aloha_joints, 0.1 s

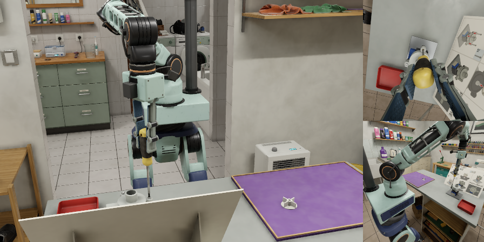R joints 48 50 63 72 -44 82 -110, 590 -158 272, 0 -1 -100, 86 51 -1, 30. Torso joints 401. Base. Camera 1452 -252 636, -92 20 -34, 22 97 -2
[0.846, 0.871, 1.094, 1.259, -0.766, 1.436, -1.927, 0.22, 0.401, 0.000, 0.000, 0.000]

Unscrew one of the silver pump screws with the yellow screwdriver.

[0.849, 0.878, 1.098, 1.256, -0.764, 1.437, -1.945, 0.00, 0.401, 0.000, 0.000, 0.000]
